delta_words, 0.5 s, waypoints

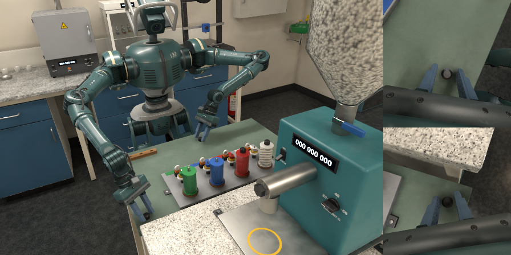R -187 688 638, 41 87 -29, -58 0 -82, 31. L 5 688 1107, -39 86 -32, -64 0 77, 39. Base. Camera 709, -3 50 87, 100 5 0

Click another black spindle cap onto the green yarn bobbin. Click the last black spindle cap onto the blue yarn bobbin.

R right 0 tipaway 0 close 31 L right 0 close 39 B500500500
